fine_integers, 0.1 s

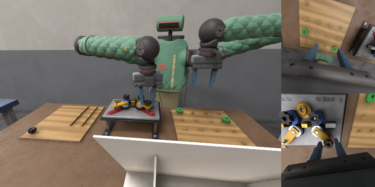R 803 -48 133, 2 1 -100, -37 93 1, 38. L 708 173 189, 0 0 -100, 14 -99 0, 60. Camera 1300 44 376, -90 -22 -38, -23 97 -1
80328,-4773,13273,-5805,30690,175,3772,70755,17275,18893,-31320,-2215,-3,5971

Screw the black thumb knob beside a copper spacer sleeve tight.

80239,-4753,13323,-9260,29887,69,0,70751,17263,18892,-31326,-2203,-1,5971
